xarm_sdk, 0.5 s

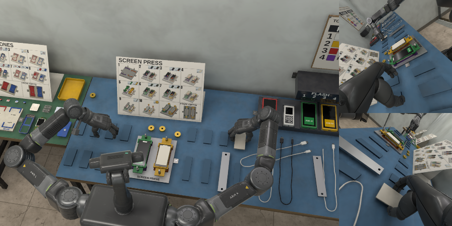R 556 -385 19, 0 2 -100, 0 100 2, 47, tips 15 16 124, 23 77 125, 6 77 125, -10 40 63, -21 39 57. L 432 220 101, 0 0 -100, -18 98 0, 60, tips 15 -9 125, 24 -84 125, 7 -84 125, -9 -40 66, -21 -39 59. Base. Camera -438 -334 1635, 55 15 -82, 19 -98 -6
right.set_servo_cartesian([556.2, -384.8, 18.7, 178.6, -0.1, -179.7])
right.set_gripper_position(412)
right.move_thumb(15.4, 15.5, 124.2)
right.move_index(23.4, 77.1, 124.9)
right.move_middle(6.2, 77.1, 124.9)
right.move_ring(-10.0, 40.0, 63.3)
right.move_little(-21.1, 39.0, 57.3)
left.set_servo_cartesian([432.1, 219.8, 101.4, -180.0, 0.0, -169.7])
left.set_gripper_position(529)
left.move_thumb(15.5, -9.3, 124.6)
left.move_index(23.8, -84.1, 125.4)
left.move_middle(6.8, -84.1, 125.3)
left.move_ring(-9.5, -40.0, 65.7)
left.move_little(-21.5, -39.1, 59.5)
base.move(0.0, 0.0, 0.0)

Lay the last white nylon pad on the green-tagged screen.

right.set_servo_cartesian([546.6, -356.4, 77.3, 178.6, 0.0, -179.7])
right.set_gripper_position(281)
right.move_thumb(16.0, 23.2, 123.4)
right.move_index(23.8, 73.2, 125.3)
right.move_middle(6.2, 72.9, 124.0)
right.move_ring(-9.9, 39.9, 58.7)
right.move_little(-20.7, 39.0, 54.5)
left.set_servo_cartesian([432.1, 219.9, 101.4, -179.9, 0.0, -169.7])
left.set_gripper_position(530)
left.move_thumb(15.4, -9.5, 124.6)
left.move_index(23.8, -84.3, 125.4)
left.move_middle(6.8, -84.3, 125.3)
left.move_ring(-9.5, -40.0, 65.8)
left.move_little(-21.3, -39.2, 59.6)
